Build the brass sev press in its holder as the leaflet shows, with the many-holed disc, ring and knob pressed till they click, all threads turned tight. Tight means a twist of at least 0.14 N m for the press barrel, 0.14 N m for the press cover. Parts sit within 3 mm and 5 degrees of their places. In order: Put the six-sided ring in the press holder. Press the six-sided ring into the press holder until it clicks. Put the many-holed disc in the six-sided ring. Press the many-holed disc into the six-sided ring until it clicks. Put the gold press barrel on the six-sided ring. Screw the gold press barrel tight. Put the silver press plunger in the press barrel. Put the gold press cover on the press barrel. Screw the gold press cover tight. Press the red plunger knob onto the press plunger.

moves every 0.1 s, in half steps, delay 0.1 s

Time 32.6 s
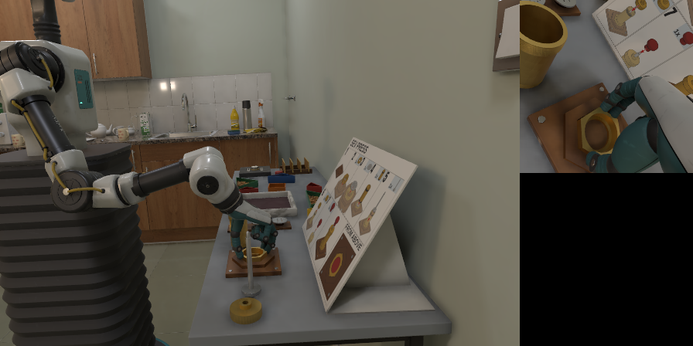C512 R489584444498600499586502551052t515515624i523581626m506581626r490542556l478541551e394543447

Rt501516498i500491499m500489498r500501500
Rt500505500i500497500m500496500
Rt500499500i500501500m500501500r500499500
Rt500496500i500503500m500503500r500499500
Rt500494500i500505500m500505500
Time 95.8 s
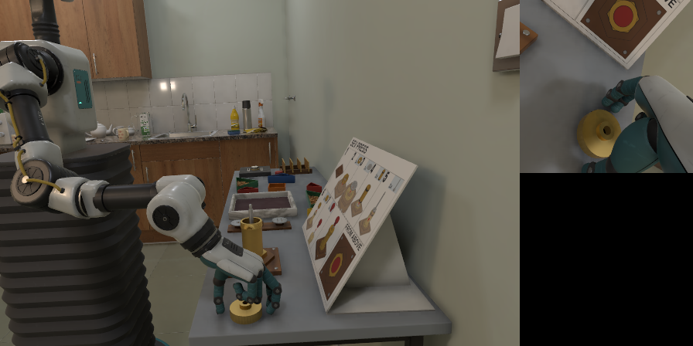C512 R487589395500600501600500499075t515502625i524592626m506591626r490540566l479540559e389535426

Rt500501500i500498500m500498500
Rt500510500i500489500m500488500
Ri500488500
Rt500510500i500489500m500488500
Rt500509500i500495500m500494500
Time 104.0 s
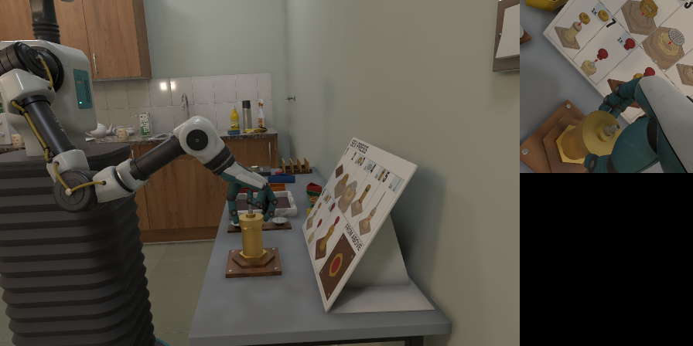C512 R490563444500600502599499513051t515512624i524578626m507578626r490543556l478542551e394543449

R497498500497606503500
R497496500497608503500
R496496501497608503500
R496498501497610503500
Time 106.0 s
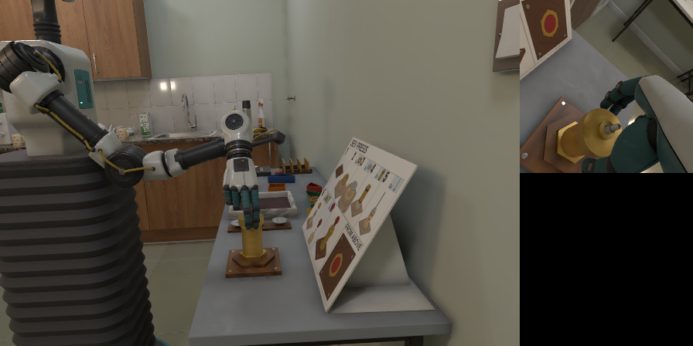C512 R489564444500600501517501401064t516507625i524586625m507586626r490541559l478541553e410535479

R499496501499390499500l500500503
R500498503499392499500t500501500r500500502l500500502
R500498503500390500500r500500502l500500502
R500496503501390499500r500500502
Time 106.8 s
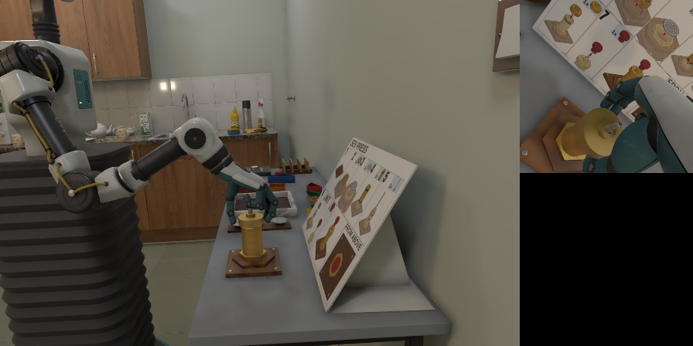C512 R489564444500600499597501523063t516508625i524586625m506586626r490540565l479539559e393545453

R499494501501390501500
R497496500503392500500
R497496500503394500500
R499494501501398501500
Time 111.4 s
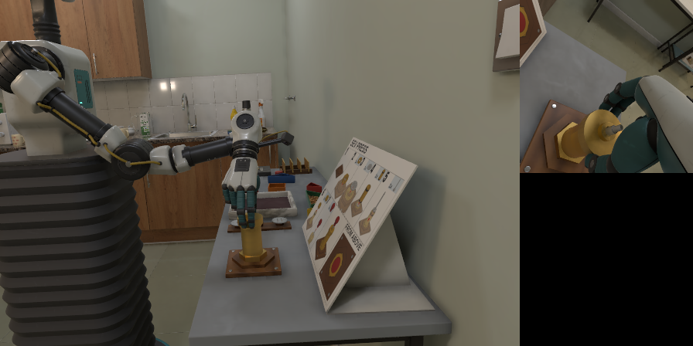C512 R489564444500600500484500401052t515512624i524579625m506579625r490542556l478542551e415531478

R497496503500496500500t500496500i500504500m500504500
R497496503500462500500t500496500i500505500m500505500
R499496501500426500500
R497496500500406500500t500499500r500499502l500499501
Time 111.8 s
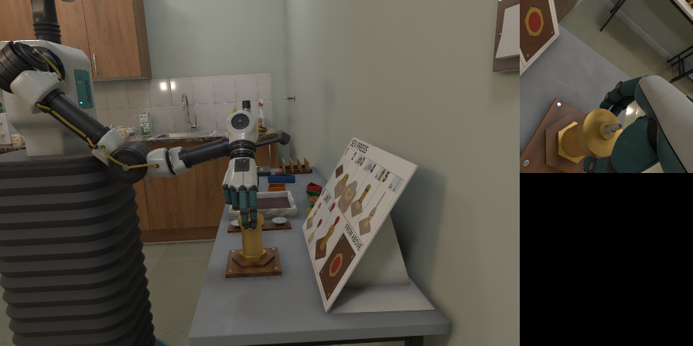C512 R489564444500600501503501400061t515508625i524584625m506584625r490543556l478542551e412533479

R497496500500396500500i500501500r500497503l501498505
R499498501499392499500r500498506l500499503
R500498503500390497500r500499504l501499506
R500496503501390499500t500501500r500500503l500499504
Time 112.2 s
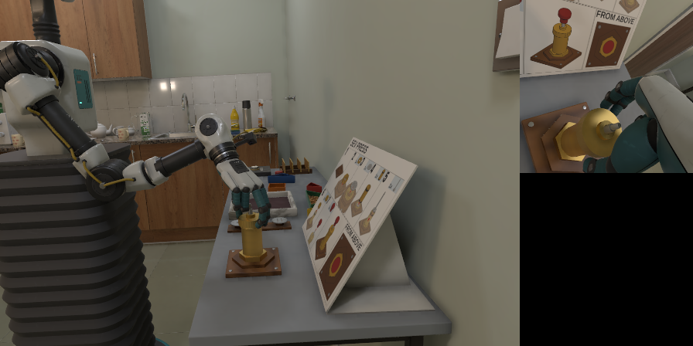C512 R489564444499600500573501432062t515508624i524585625m506585625r490540560l478540555e399543474

R500496503500390500500r500500502
R497496503500390500500r500500502l500500502
R497496503501392499500r500500502
R497496503503392500500r500500502l501500501
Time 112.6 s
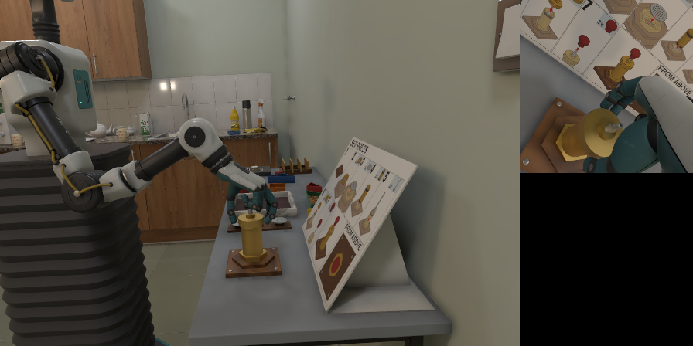C512 R489564444499600499600501507062t515508624i524585625m506585625r490540563l478540559e394545457

R497494503503392500500r500500502
R499496501501390501500
R499496501501392501500
R499494501503394500500
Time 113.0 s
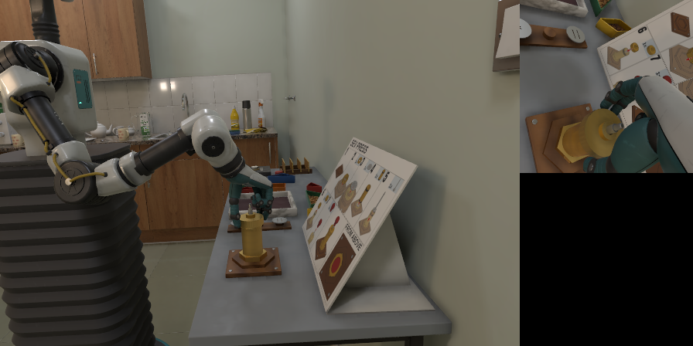C512 R489564444500600498563501577062t515508624i524585625m506585625r490540565l479539559e400537442

R499494501501400501500
R497494503501428501500
R496494504501468501500
hold
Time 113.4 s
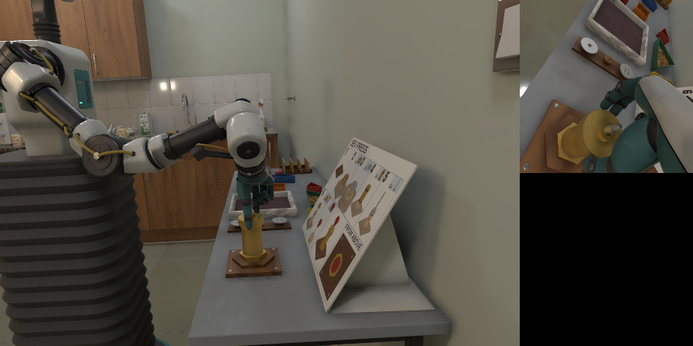C512 R490564444500600500507500600062t515508624i524585625m506585625r490540566l479539559e416524444

hold
hold
hold
Rt500507500i500494500m500495500
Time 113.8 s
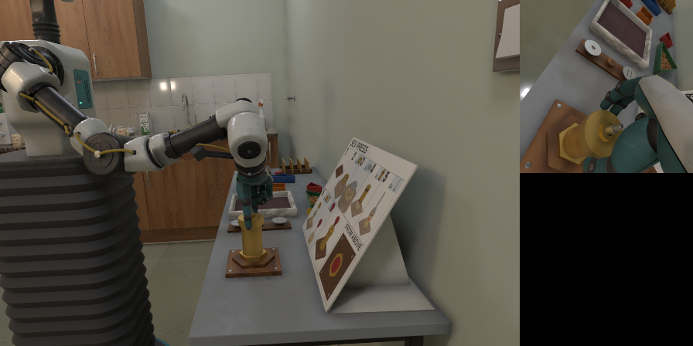C512 R489564444500600500506500600062t515508624i524585625m506585625r490540566l479539559e417523444

Rt500510500
Rt500505500m500495500
Rt500498500i500499500m500499500
Rt500506499i499497500m500497499
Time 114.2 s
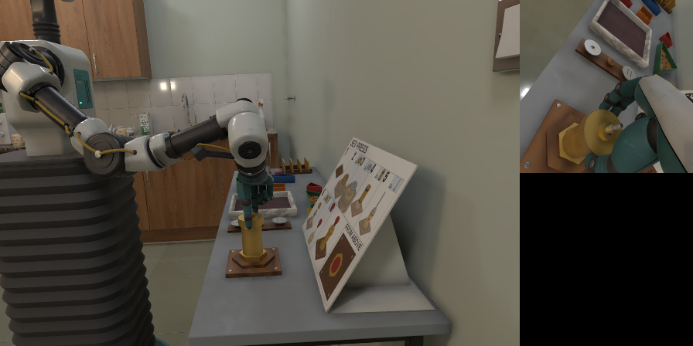C512 R489564444500600500506500600053t515512625i524581625m506581625r490540566l479539559e417523444

Rt501513499i499494500m500494499r500500498l500500497
R497496503500508500500t501519497i499492499m500492498r500500497
R499496501500540500500t501518498
R499496501499574499500t501519497i499491499m500491498r500500497l501500498
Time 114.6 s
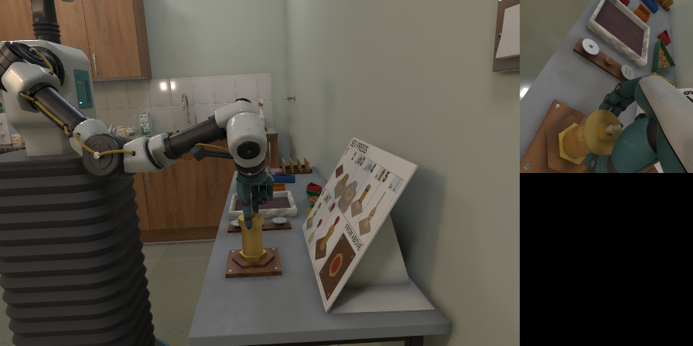C512 R489564444499600500513500599051t515513624i524579625m506580625r490540563l479540557e416524444

R499496501499596499500r500500497l501501498
R499496501500606500500l501501498
R499496501500610500500r500500497l500500498
R499496501500610500500
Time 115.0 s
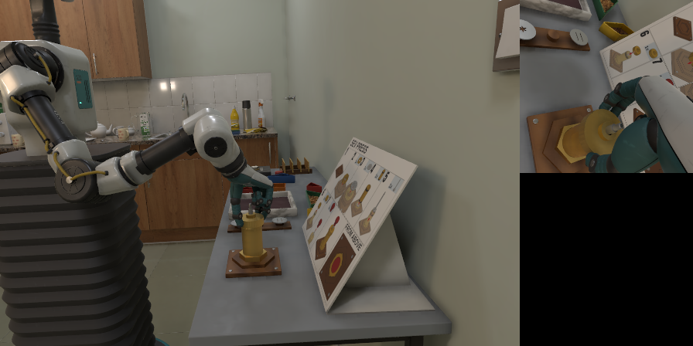C512 R489564444499600500576501566051t515514624i524579625m506580625r490540560l479540555e401536441

R499496501500608500500i499490499r500501497l500500498
R499496501499606499500
R499496501497608500500
R499496501499610501500r499501499l500501499
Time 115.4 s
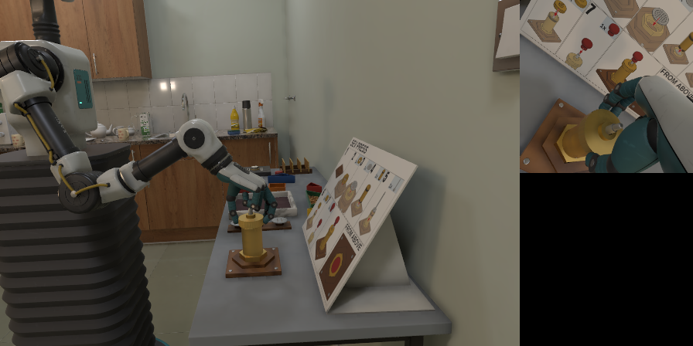C512 R490564444500600501600500500051t515514624i524579625m507580625r491540558l479540553e393545455

R499496501499612501500
R497496503497610503500
R497498503499610504500r500502499l500501499
R497498503500610503500
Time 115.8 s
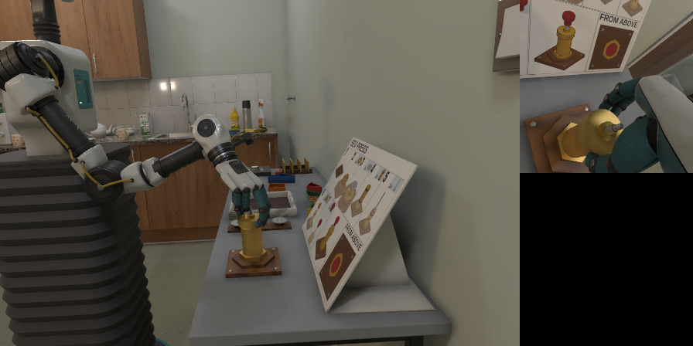C512 R490564444501600501560501420051t515514624i524579625m507580625r490541557l478541552e398544474

R497496503499610501500
R496496501499602501500
R496496501499564501500
R496494501499524501500
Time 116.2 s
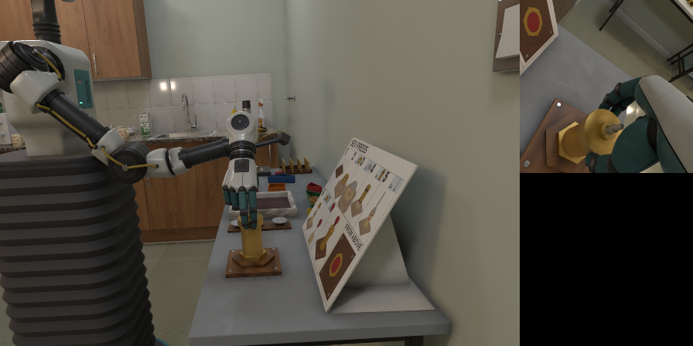C512 R490564444501600500488500401051t515514624i524579625m507580625r490543556l478542551e412533478

hold
hold
R499496501t501514498i499493499m500493499
R499496501500500500500t500505500i500498500m500498500
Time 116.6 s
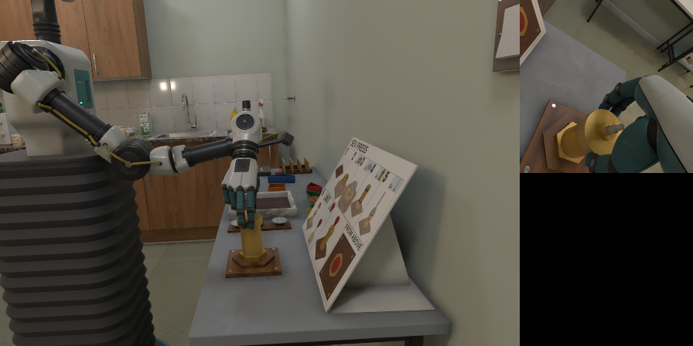C512 R489564444500600500484500401051t515514624i524579625m507580625r490543556l478542551e414531478

Rt500499500i500501500m500501500
R499496501500496500500t500497500i500503500m500503500
R499496501500464500500t500496500i500505500m500505500
R497496503500426500500m500504500
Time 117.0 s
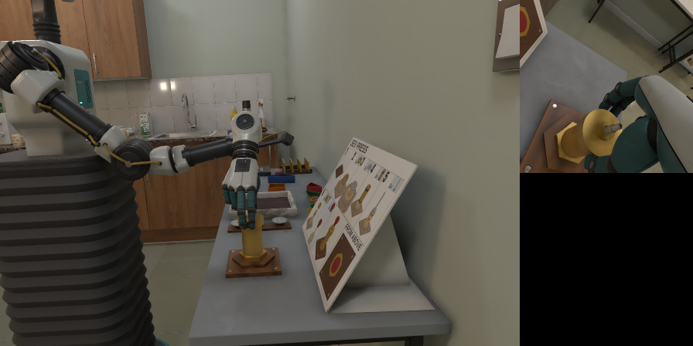C512 R489564444500600500485500401055t516511624i525581625m507582625r490543556l478542551e415531478

R497498503500402500500t500498500m500502500
R499496501500394500500r500499502l500499501
R499496501500390500500i499501500r500498506l501498505
R499498501501390499500r500499505l500499503
